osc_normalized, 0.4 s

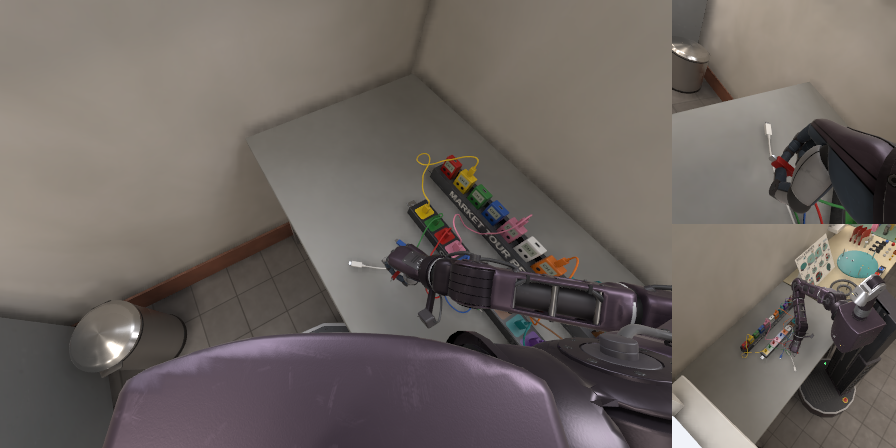R 284 -132 854, 2 2 -100, 73 68 3, 1, tips 15 27 90, 16 44 92, 6 38 53, -9 34 48, -18 34 43. Base. Head 0 63. Camera 112 -3 1434, 46 0 -89, 0 -100 0

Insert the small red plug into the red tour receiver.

[0.364, 0.097, 0.061, -0.010, 0.004, -0.544, 1.00, 0.000, 0.000, 0.000, 0.000, 0.000, 0.000, 0.000, 0.000, 0.000, 0.001, 0.005, -0.006, -0.002, 0.006, -0.005, 0.000, 0.000, 0.000, 0.000, 0.000]
